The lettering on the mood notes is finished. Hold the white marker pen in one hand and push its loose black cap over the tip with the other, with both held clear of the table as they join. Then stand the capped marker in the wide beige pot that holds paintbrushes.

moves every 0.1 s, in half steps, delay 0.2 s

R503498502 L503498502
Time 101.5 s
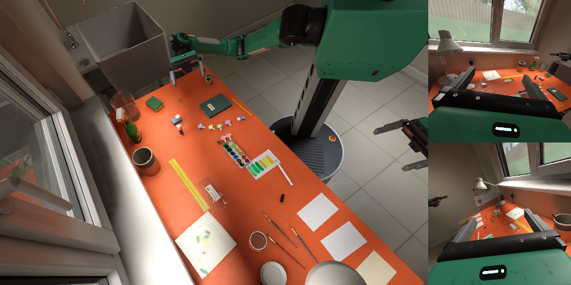C558 R467650417521507403403515480110e525690513 L611638326403507477478505597110e726698368

hold
R504498500499500502494 L502500501500500500494
R509504494502500508500 L501502503504498498500
R520512484504500517496 L498504503509496494496
R529520476503500525500 L498508503513492491500
R539526468505500534496 L498512503516490489495
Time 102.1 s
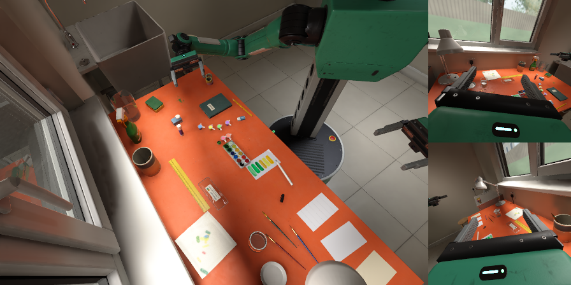C558 R467651416521508403403513480104e526690513 L611639326403508477477504597104e726698368

R542528463506498539500 L497512505519488488500
R543530461508498540495 L495512504520488487496
R542530463508496540500 L495514504520488487500
R544530464507496538496 L495512504520488487496
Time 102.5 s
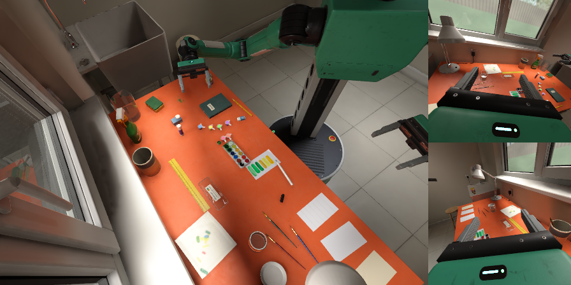C558 R474657410519516403402491480096e529693512 L610641326406518472471495595095e723697365

R544530464507494538500 L497512505519486488500
R542530463509494539496 L497512505517486487496
R542530463509494539500 L496514507517486487500
R542530463510492537496 L497514505519484488495
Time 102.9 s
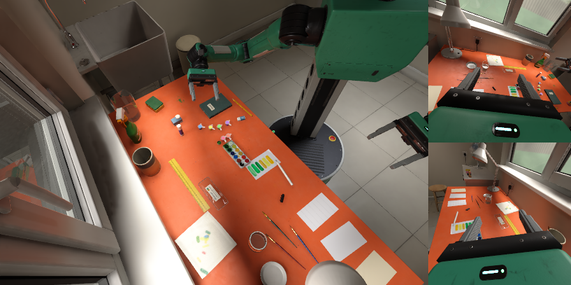C558 R483664401516526405410465475087e531695512 L608644327411531467461484591087e717696361

R544528464510490537500 L497512505519484488500
R544530464510490537495 L497512505517484487496
R541530464510490537500 L497512505516484489500
R541530464510488537496 L497514505516482489496
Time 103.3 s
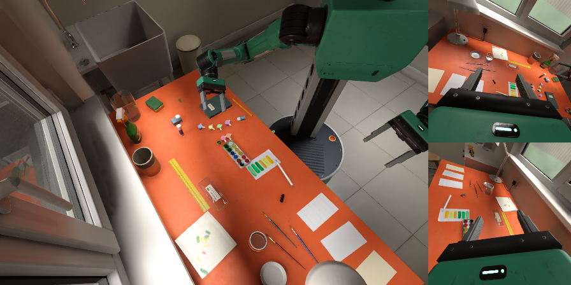C558 R492671393512537408424443467079e531695511 L607648328418544463449476583078e711694358

R543528466511488535500 L497512505516482489500
R544528464511488535496 L497512505516482489496
R542530463511486535500 L497512505514482490500
R542530463511484535496 L499512506514480490495e476480478
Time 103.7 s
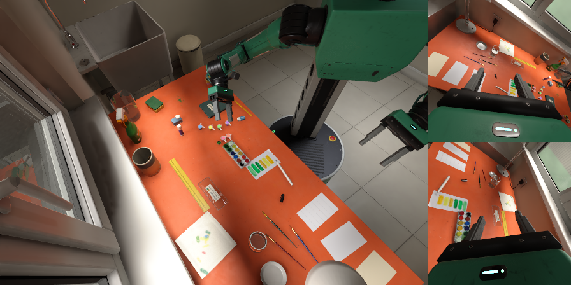C558 R501678385509546412445428457070e527694510 L606651328428555459437471572070e704692354

R542528463512484534500 L497512508514480490500e488468471
R544528464512484534495 L499512506514480490496e495458466
R544528464512482534500 L500512504514480490500e495456466
R543528466512482534496 L500512504514480490496e494458468
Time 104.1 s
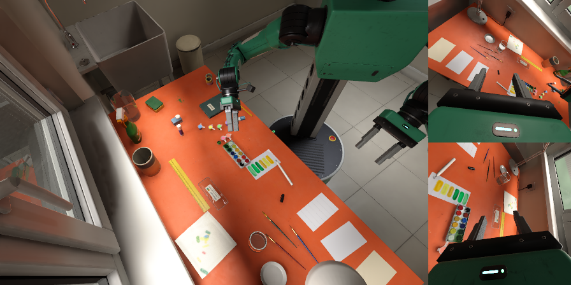C558 R509685376505555417470421446062e519692506 L605654329438565456425469559061e699688349

R541528464515482533500 L499512506514480490500e489456469
R542528463515480533496 L499512506514478490495e488456471
R542528463514478530500 L499510506511478490500e487456473
R544528464514478530496 L499510506511478490496e485456474
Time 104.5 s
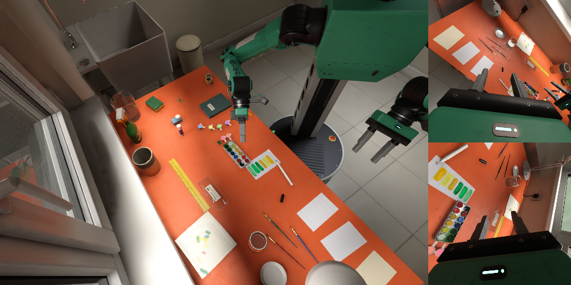C558 R518692368501563423498423437053e509691497 L604657330450574454415470544053e698679342

R544528464514478530500 L500512507511478490500e484458476
R546528465514478530495 L500512507511478490496e483458478
R543528466516478527500 L499510506508478491500e482458479
R546528465516476527500 L499508506508476491500e481456481
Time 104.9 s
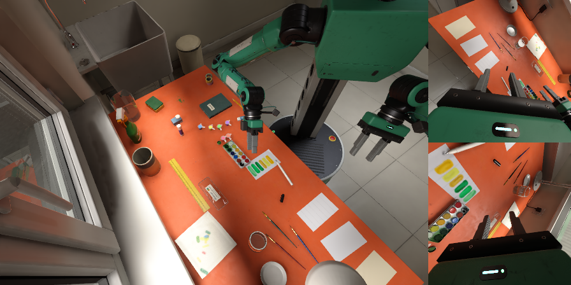C558 R527699360497571429525432431045e499690481 L603659331464581453407474526044e695670337

R544528464516474527500 L500510507508476491500e478464486
R546528465517474525500 L500510507508476491500e479460484
R547528463517474525500 L500512507506476490500e484446480
R544526464516474524500 L499510506506478490497e484438480
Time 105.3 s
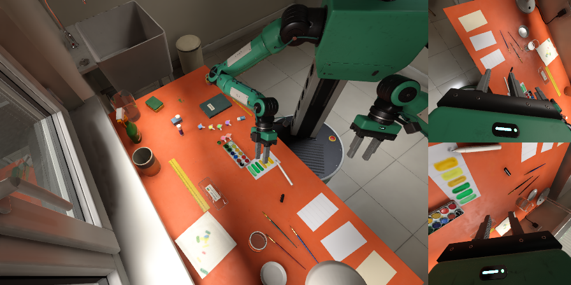C558 R536706353493578437550448430040e496692463 L602662332478586453403479508040e691661333

R543526466517474522500 L500508507506476490497e483436482
R546528465518472523500 L500508507506476490500e481440486
R544528464518472523500 L501508506504476490500e481442488
R546528465518472521500 L500510507504476490500e478442491
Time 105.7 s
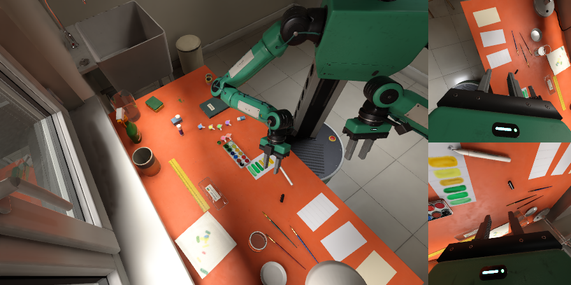C558 R545712345490583446571468437040e499696445 L601665333493589455401487489037e687649329

R544526468519472519500 L500508507504476490500e475448494
R537522471517474518500 L499506506501478491500e473458497
R532518475513478513500 L499504506500482493500e481464497
R525514483511484509500 L501504506500488496500
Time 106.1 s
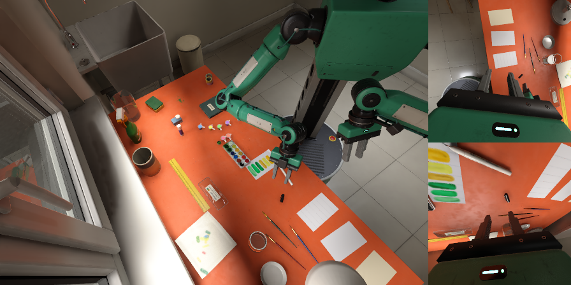C558 R553719337486588455586488450040e504697429 L601667334508590458404495472037e682637327

R519508488507490507500 L502502504502492497500e490484501
R511504493504494505500 L502500504501494498500e496478500
R507502497 Le501476498
R504500500500498500500 L501500503500500500500e501478498
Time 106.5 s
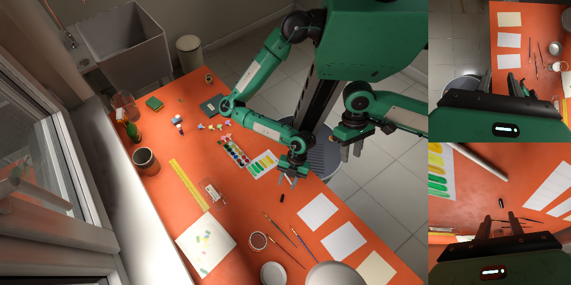C558 R558723332484591461592499461040e508698420 L600668335516590459407499462037e678631327

R503498499e505502496 Le500484500
hold
L503496502500500500500
hold
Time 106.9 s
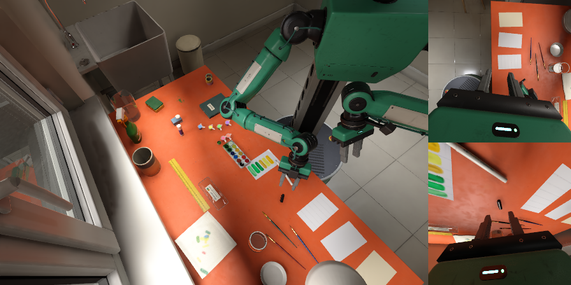C558 R559723332485591461593500463040e509698419 L600669335517590460408500461037e678627327

hold
hold
hold
R503494502 L504498505
hold
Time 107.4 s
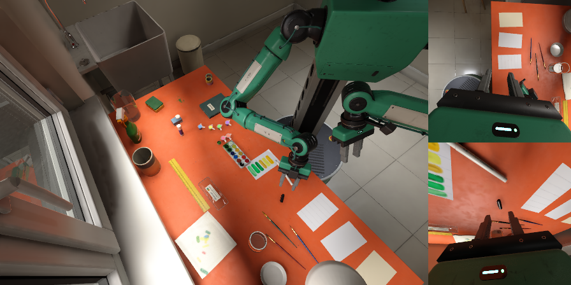C558 R559723332485591461593500463040e509698419 L600668335517590460408500461037e678626327

hold
hold
R501512498 L502498501
R497526493502500501500
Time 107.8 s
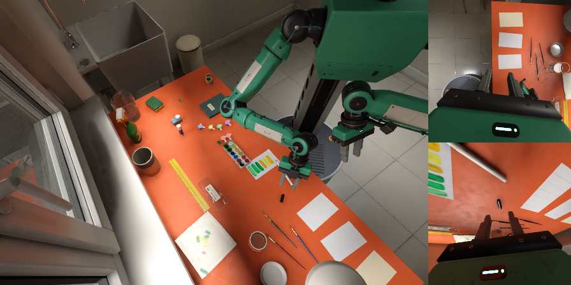C558 R559723332485591461593500463040e509698419 L601668335517590460408500461037e678626327

R494546487
R494558480500498500500
R495560482
R496548488
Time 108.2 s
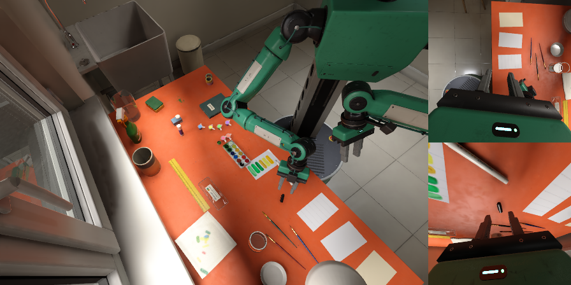C558 R558730329484591462593500463040e510699420 L600668335517590460408500461037e678626327

R498532492
R499516494
R501504498
hold
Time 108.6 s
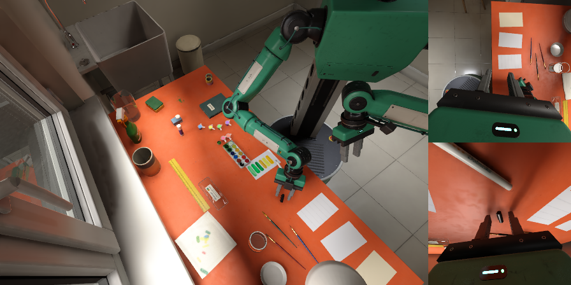C558 R557740326485591461593500463040e511701421 L600668335517590460408500461037e678626327

R502498501
R502498501500500500460
hold
hold
hold
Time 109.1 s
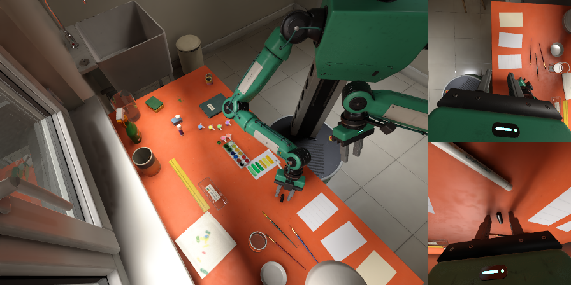C558 R557740326485591461593500463039e512701421 L600668335517590460408500461037e678626327

hold
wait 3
R502492501
R501484503
R498464503
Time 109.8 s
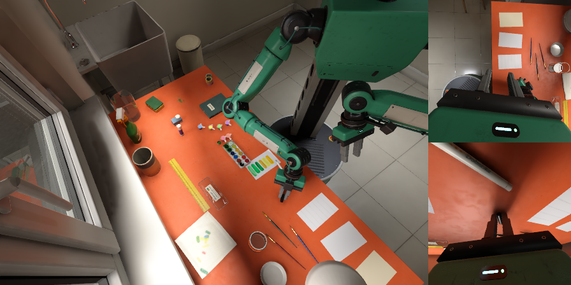C558 R557740326485591461593500463012e512701421 L600668335517590460408500461037e678626327

R492446509497504498500
R481436523491510492500e471484520 L501500503e500492500
R465438537487514487500 L494506506e494482499
R450444549483518482500 L479524515e476474504
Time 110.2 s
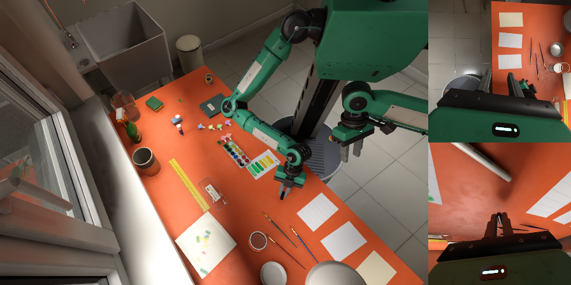C558 R556732327485590460592498462012e510699421 L600668335517590460408500461037e678626327

R440456557479522477500 L463544522e461466506
R437460559477524476500 L449564529e438464513
R436458561477524476500 L438574534e418462522
R437462562480522476500 L434582537e417500523
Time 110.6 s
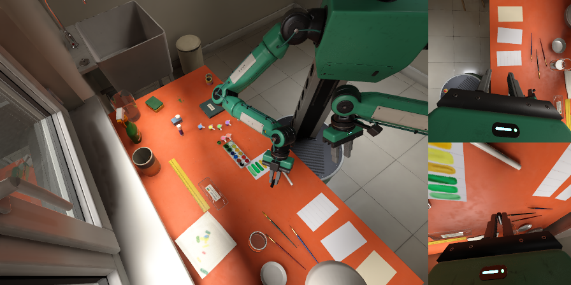C558 R545721338492586450584479450012e500695436 L594675338517590460408500461037e673621327

R437460562479522473500 L434580534e417532526
R439458559480520471500 L435580535e422552527
R441460560481520474500e454392611 L437578536
R448462552484516476500e468398596 L440572535e435566532
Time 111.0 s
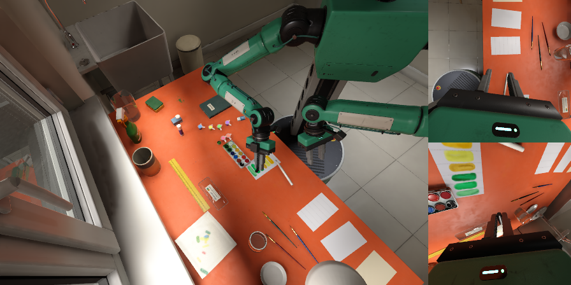C558 R531712351498579438569456442012e488684461 L580693346518590460408501460037e655620332

R458468544487512480500e494436584 L446566530499500502500e445566534
R468478532491510485500 L457554523
R479486522495508490500 L469538519
R490492512 L480524513
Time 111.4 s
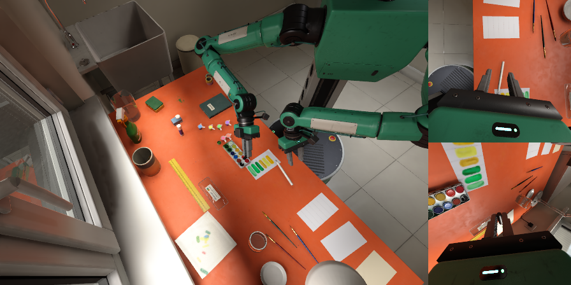C558 R521705361504571430553439441012e482664483 L567708352518590460408501460037e641633339

R496494507498502499500 L489516507
L495508504
L498502503
hold
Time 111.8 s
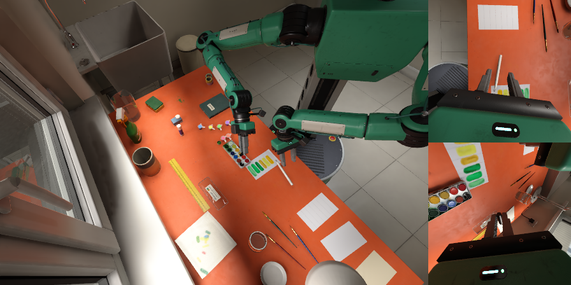C558 R519703363505570429549436441012e484663489 L563714354518590460408500460037e636638343

hold
hold
L505510496
L508526491
R502498501 L512548481
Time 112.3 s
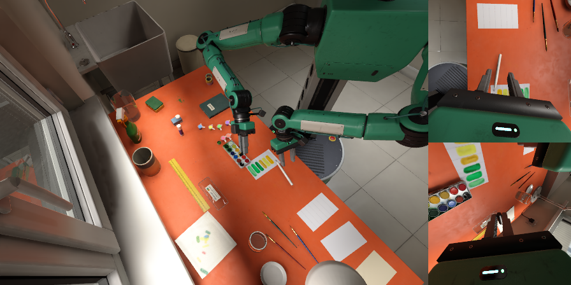C558 R519703363505570429549436441012e484663489 L562714355518590460408500460037e636638344

L516564475
L519572470
L516572470
L511556479
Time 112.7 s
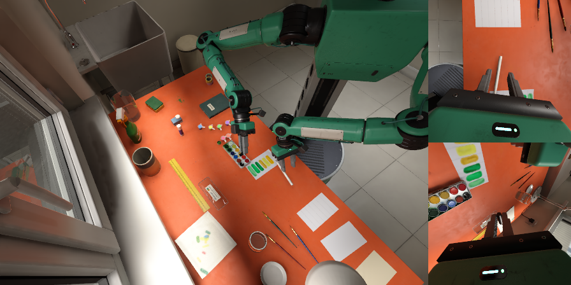C558 R519704363505570429549436441012e484663489 L564723351518590460408500460037e637643344

L509540486
L507524493
L505512496e505522503
L503504499
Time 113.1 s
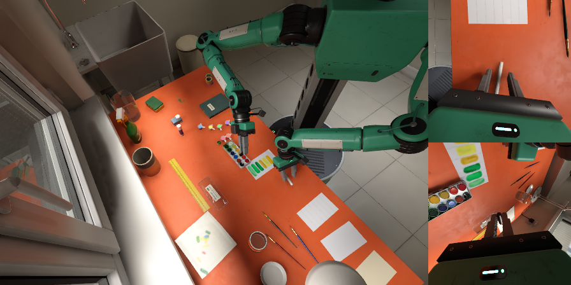C558 R519704363505570429549436441012e484663489 L566736346518590460408500460037e639650344

hold
hold
L502498501500500500463
hold
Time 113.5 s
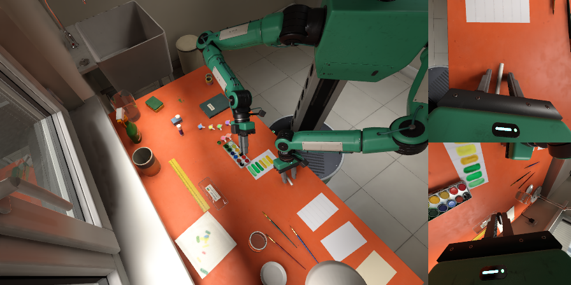C558 R519703363505570429549436441012e484663489 L567738345518590460408500460037e640652345

hold
hold
hold
hold
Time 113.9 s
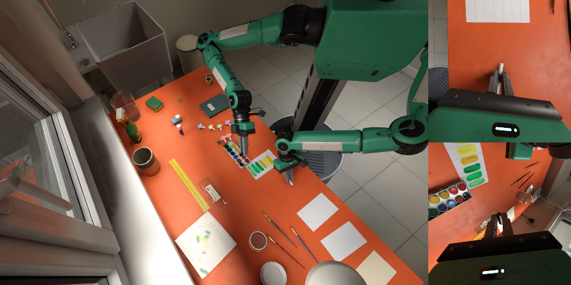C558 R519704363505570429549436441012e484663489 L567738345518590460408500460009e640652345

L502494501
L502488501
L500468500
L496450500502504501500
L486442496505512503500
L473448490508520505500
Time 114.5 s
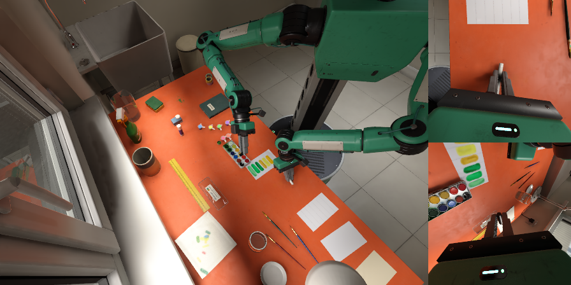C558 R518704363505570429549436441012e484663489 L567736345518590460408500460009e640651344

L459460486510528506500
L453474485511534509500
L450478482511536509500
L451480481510536511500
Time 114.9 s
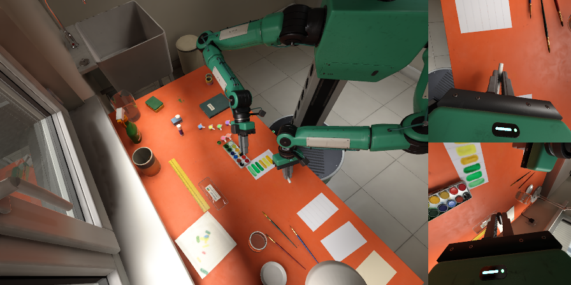C558 R519703363505570429549436441012e484663489 L561725343509592463404499473009e641645341

L449480484509538513500
L450480482507538511500
R506498501 L450478482506538513500
R512498500 L449478484505538515500
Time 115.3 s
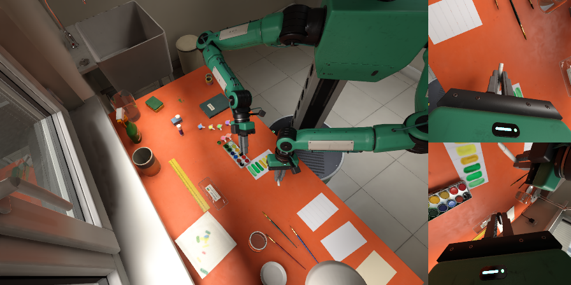C558 R518704363505570429549436441012e484663489 L550721339493595470400493500009e642643341

R534502495 L449478484503536514500
R560506491 L449478484501536513500
R587510486 L450478482500538514500
R603512482 L451478484499538516500
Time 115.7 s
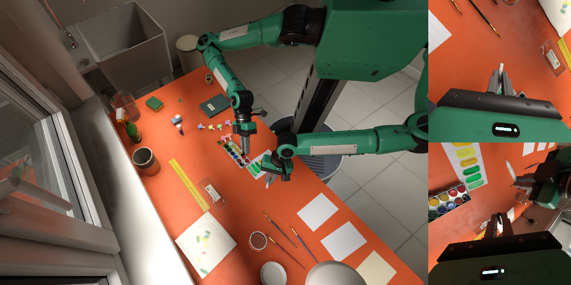C558 R522704362505570429549436441012e485665488 L538717335477595478405483526009e641643341

R603512479498498499500 L450478485498536518500
R589510478 L450476485498536518500
R556506479 L450476485497534517500
R523502479e512524465 L455478488495532516500
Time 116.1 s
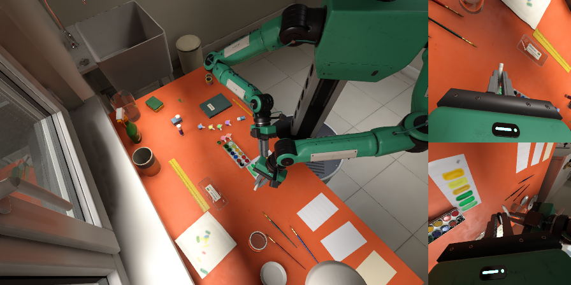C558 R541707359505570428549436441012e493685477 L527713331462591486418473551009e639644342

R500500486 L472482496496526514500
R494500491 L491486504495518511500
L506492509
L511496512499504502500
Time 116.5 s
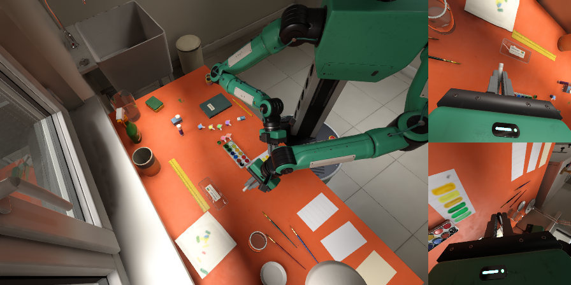C558 R547708354505570428549436441012e498692470 L517709329449586494436467569009e637647345

L510498511
L509498508
hold
R502498501 L505496503
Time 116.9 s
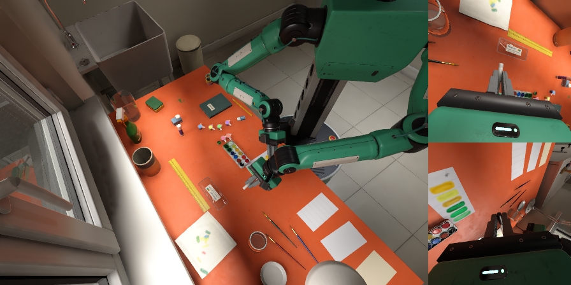C558 R547708354506569428549436442012e497692469 L519708330447585495440466572009e639647343

hold
hold
hold
R502498501
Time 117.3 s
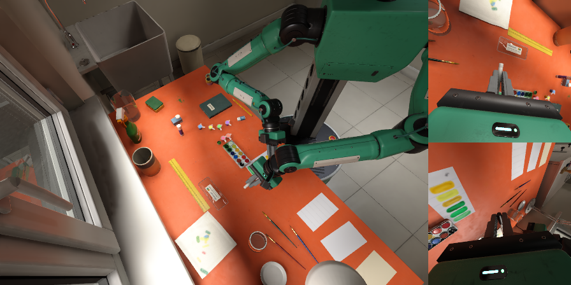C558 R547708354506569428549436442012e497692469 L519708331447585495440466572009e640647343

R501500498501500498500
R500502496
R497504493
R492504490
R487502487
R484498485501500498500
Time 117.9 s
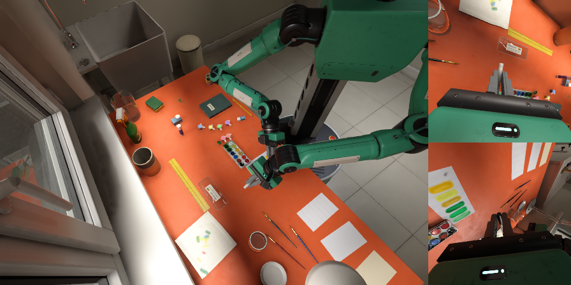C558 R546709352506570429549436441012e497692469 L519708331447585495439466572009e640647343

R482498484
R482498487
R484498488
R486498489
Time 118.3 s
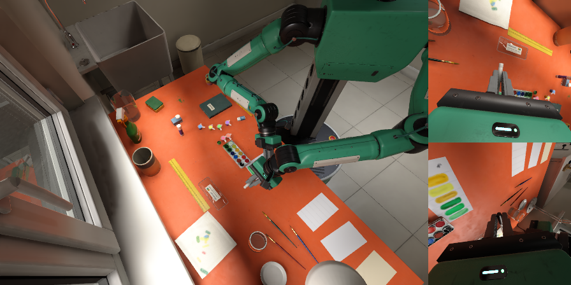C558 R542709349507570429548435441012e496691467 L519708331447585495439466572009e640647343

R489498491
R489498491499500502500
hold
hold
